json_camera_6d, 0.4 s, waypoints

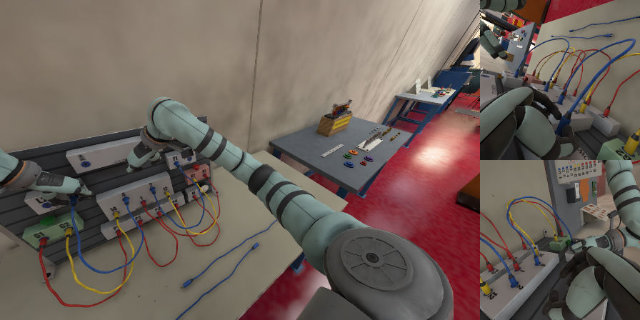R -274 19 473, -28 34 90, -79 46 -42, 13, tips 14 22 91, 14 57 92, 6 37 62. L -457 114 445, -32 65 69, -87 9 -48, 8, tips 19 -25 90, 15 -53 91, 5 -38 53. Base. Head -38 31. Camera 637, 5 -82 -57
{"right": {"position": [-0.274, 0.019, 0.473], "rotation": [0.553, 0.821, -0.145, -0.786, 0.456, -0.417], "gripper": 0.013, "thumb": [0.014, 0.022, 0.091], "index": [0.014, 0.057, 0.092], "middle": [0.006, 0.037, 0.062]}, "left": {"position": [-0.457, 0.114, 0.445], "rotation": [0.372, 0.757, -0.537, -0.872, 0.086, -0.481], "gripper": 0.008, "thumb": [0.019, -0.025, 0.090], "index": [0.015, -0.053, 0.091], "middle": [0.005, -0.038, 0.053]}, "base": [0.000, 0.000, 0.000], "head": [-0.656, 0.541]}

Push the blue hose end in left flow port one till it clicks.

{"right": {"position": [-0.274, 0.020, 0.472], "rotation": [0.553, 0.821, -0.145, -0.786, 0.456, -0.416], "gripper": 0.013, "thumb": [0.014, 0.022, 0.091], "index": [0.014, 0.058, 0.092], "middle": [0.006, 0.037, 0.062]}, "left": {"position": [-0.449, 0.123, 0.436], "rotation": [0.484, 0.854, -0.190, -0.795, 0.339, -0.504], "gripper": 0.011, "thumb": [0.015, -0.023, 0.091], "index": [0.015, -0.056, 0.091], "middle": [0.005, -0.037, 0.062]}, "base": [0.000, 0.000, 0.000], "head": [-0.656, 0.541]}
